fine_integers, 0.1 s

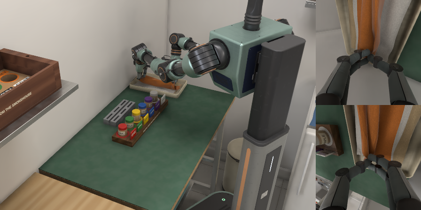R 574 -54 69, -24 28 -93, 49 -79 -37, 0, tips 0 -3 142, 12 7 146, -12 4 144. L 731 52 67, 35 -31 -88, -45 77 -45, 0, tips 0 6 142, 12 -4 145, -12 -6 144. Base. Camera -840 1192 1106, 66 -53 -54, -62 -79 2
57371,-5413,6868,-26792,-7735,2181,0,0,-314,14171,1152,704,14556,-1152,405,14436,73059,5171,6652,-7850,27051,-5945,0,0,647,14213,1151,-406,14529,-1152,-640,14421,0,0,0

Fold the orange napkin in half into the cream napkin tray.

57643,-5847,7630,-26943,-7859,2105,0,0,1112,13335,1151,-833,13806,-1152,-733,13815,73365,4807,7277,-7815,26905,-6281,0,0,-849,13398,1152,972,13793,-1152,545,13856,-7,-8,-2
